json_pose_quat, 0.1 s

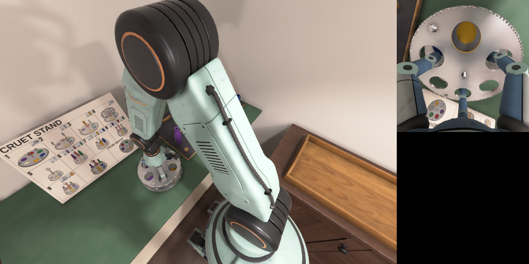R 365 25 852, 5 -3 -100, -11 99 -3, 94, tips 0 -54 146, 48 27 147, -47 27 147. Base. Camera 23 153 1504, 41 -47 -78, -76 -65 0
{"arm": {"position": [0.365, 0.025, 0.852], "rotation": [0.025, -0.055, 0.998, -0.016], "gripper": 0.094, "thumb": [0.000, -0.054, 0.146], "index": [0.048, 0.027, 0.147], "middle": [-0.047, 0.027, 0.147]}, "base": [0.000, 0.000, 0.000]}

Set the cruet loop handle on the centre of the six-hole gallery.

{"arm": {"gripper": 0.090, "thumb": [0.000, -0.053, 0.146], "index": [0.047, 0.026, 0.147]}}
